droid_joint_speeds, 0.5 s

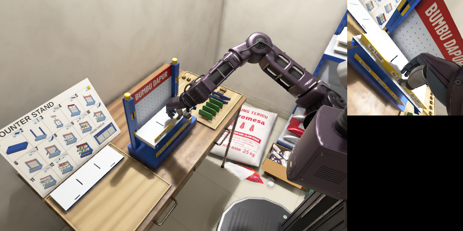R joints 115 19 -121 96 72 -65 83, 570 -42 188, -1 -12 -99, 100 -5 0, 14, tips 13 26 104, 17 53 105, 3 52 105, -11 53 102, -23 55 92. Torso joints 572. Base. Camera 291 555 873, 30 -63 -72, -90 -44 0

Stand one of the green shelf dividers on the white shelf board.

[0.06, 0.01, 0.05, -0.01, 0.07, -0.04, -0.07, 0.83, 0.000, 0.000, 0.000, 0.000, 0.000, 0.000, 0.000, 0.000, 0.000, 0.000, 0.000, 0.000, 0.000, 0.000, 0.000, 0.000, 0.000, 0.000, 0.000]
